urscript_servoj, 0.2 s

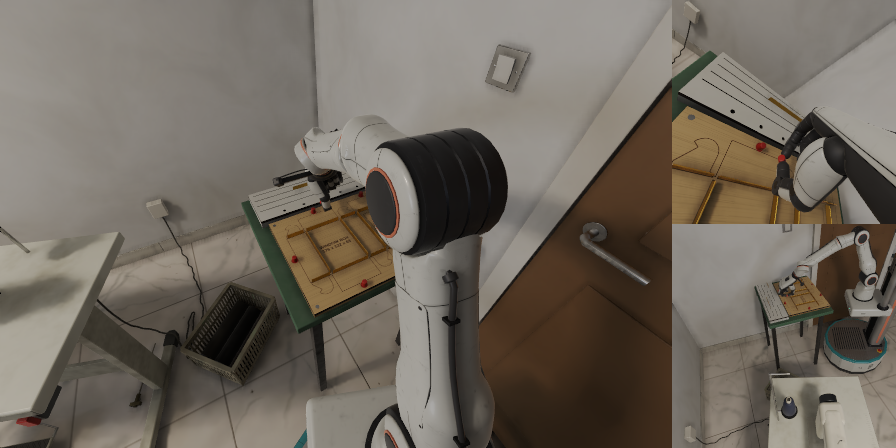R joints -12 19 100 -37 35 15, 703 82 866, -4 -21 -98, 100 7 -5, 0, tips 24 51 154, 26 80 157, 9 63 92, -14 60 82, -31 58 74. Torso joints 390. Base. Head -8 45. Camera 22 145 1459, 70 -10 -71, -14 -99 0
servoj([-0.2009, 0.3380, 1.7470, -0.6521, 0.6136, 0.2621])
rq_move(255)
set_thumb([0.024, 0.051, 0.154])
set_index([0.026, 0.080, 0.157])
set_middle([0.009, 0.063, 0.092])
set_ring([-0.014, 0.060, 0.082])
set_little([-0.031, 0.058, 0.074])
set_torso([0.390])
set_base([0.000, 0.000, 0.0000])
set_head([-0.1410, 0.7860])

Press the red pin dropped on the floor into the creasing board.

servoj([-0.1400, 0.3660, 1.7059, -0.3581, 0.5622, 0.0373])
rq_move(254)
set_thumb([0.024, 0.055, 0.153])
set_index([0.026, 0.077, 0.155])
set_ring([-0.014, 0.060, 0.083])
set_little([-0.031, 0.058, 0.075])
set_head([-0.1426, 0.7859])
